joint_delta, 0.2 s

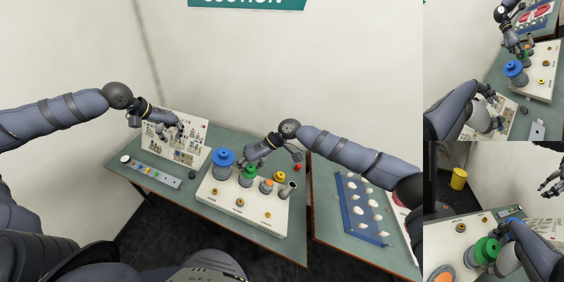R joints 73 38 -85 90 110 -66 -66, 484 -87 951, -1 0 -100, -33 94 0, 52, tips 15 13 124, 24 80 125, 7 80 125, -10 40 66, -22 39 59. L joints 93 72 -91 117 96 -55 -7, 480 239 1081, 0 0 -100, -64 77 0, 34, tips 15 -22 125, 24 -71 125, 7 -71 126, -10 -41 65, -21 -39 60. Torso joints 759. Base. Camera 129 14 1471, 67 13 -73, 19 -98 0

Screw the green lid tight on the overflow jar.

R516416494390545334260501t500500500i500500500m500500500r500500500l500500500 L500501500500501500499499t500500500i500500500m500500500r500500499l500500500 B500500500
